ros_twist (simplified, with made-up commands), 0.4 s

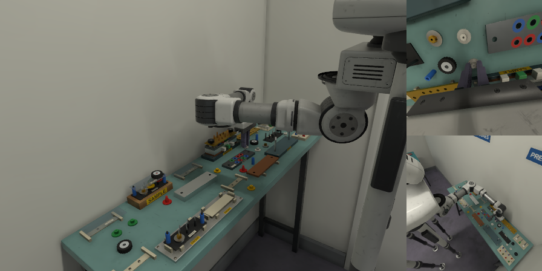R 673 -263 818, 0 0 -100, 1 100 0, 13. Base. Camera 85 733 1347, 59 -71 -39, -78 -62 -5

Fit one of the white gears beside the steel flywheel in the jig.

twist: {linear: {x: -0.002, y: 0.001, z: 0.017}, angular: {x: 0.00, y: 0.00, z: 0.00}}
gripper: {position: 0.000}
cmd_vel: {linear: {x: 0.000, y: 0.000}, angular: {z: 0.000}}
